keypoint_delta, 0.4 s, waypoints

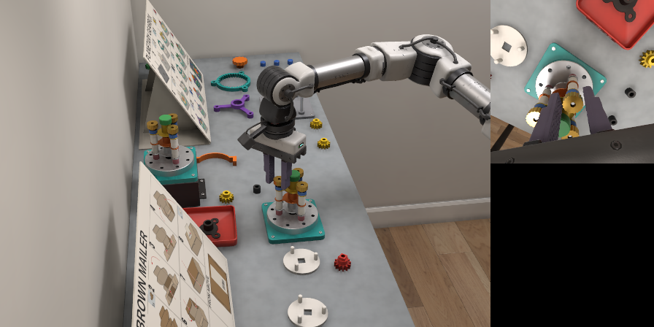R 49 816 1171, 0 100 0, -80 0 60, 29. Base. Camera 1740, -1 55 83, 100 3 0

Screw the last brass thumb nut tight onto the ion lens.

R499500502472500497527500504 B500500500
